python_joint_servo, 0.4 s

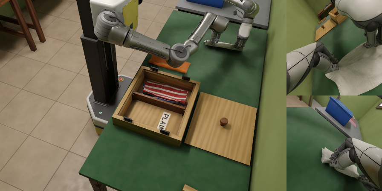R joints 72 5 -57 77 75 -66 -16, 594 249 64, 0 1 -100, -5 100 1, 0, tips 16 39 136, 25 53 135, 7 55 136, -11 51 132. L joints 71 49 -61 62 115 -74 -66, 748 257 65, 0 1 -100, -4 100 1, 0, tips 17 -42 135, 25 -55 136, 6 -54 136, -11 -51 131. Torso joints 625. Base. Camera 628 -1117 1064, -22 59 -77, 93 36 1
right.servo_j([1.262, 0.089, -1.002, 1.336, 1.312, -1.150, -0.286])
right.gripper.move(0.000)
right.move_thumb(0.016, 0.039, 0.136)
right.move_index(0.025, 0.053, 0.135)
right.move_middle(0.007, 0.055, 0.136)
right.move_ring(-0.011, 0.051, 0.132)
left.servo_j([1.246, 0.847, -1.071, 1.080, 2.014, -1.291, -1.157])
left.gripper.move(0.000)
left.move_thumb(0.017, -0.042, 0.135)
left.move_index(0.025, -0.055, 0.136)
left.move_middle(0.006, -0.054, 0.136)
left.move_ring(-0.011, -0.051, 0.131)
torso.move(0.625)
base.move(0.000, 0.000, 0.000)

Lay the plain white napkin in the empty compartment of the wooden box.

right.servo_j([1.309, 0.091, -0.976, 1.357, 1.312, -1.183, -0.210])
right.move_thumb(0.018, 0.054, 0.131)
right.move_index(0.024, 0.046, 0.133)
right.move_middle(0.006, 0.049, 0.133)
right.move_ring(-0.011, 0.051, 0.131)
left.servo_j([1.302, 0.868, -1.086, 1.074, 2.058, -1.341, -1.167])
left.move_thumb(0.018, -0.055, 0.131)
left.move_index(0.023, -0.047, 0.133)
left.move_middle(0.006, -0.051, 0.134)
torso.move(0.624)
